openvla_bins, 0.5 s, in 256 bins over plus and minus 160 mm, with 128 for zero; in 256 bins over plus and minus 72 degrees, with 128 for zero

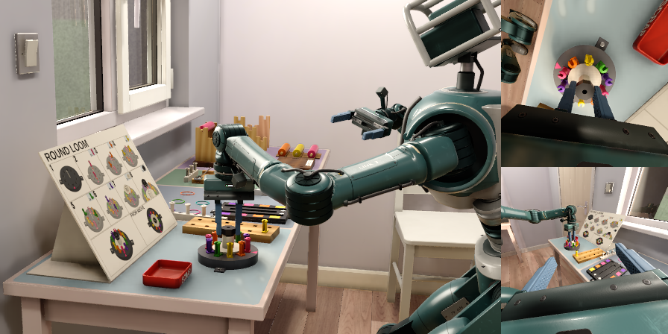R 280 -112 1850, -76 19 -63, -64 -43 64, 110. L -50 140 1491, -2 98 21, -100 -1 -6, 31. Base. Camera 1259, 2 -98 -21

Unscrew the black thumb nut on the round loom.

128 128 128 128 128 128 255 128 128 128 128 132 129 97 128 128 128
